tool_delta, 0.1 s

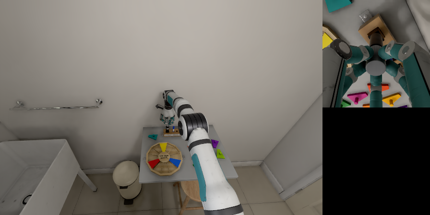R 52 731 750, 0 100 0, 100 0 8, 22, tips 0 -20 145, 18 -6 146, 11 15 146, -12 16 145, -19 -7 146. Base. Camera 1651, 0 61 79, 100 0 0

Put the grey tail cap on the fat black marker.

R500500500500500499486t500501499i498501499m499498499r501499499l502500499 B500500500
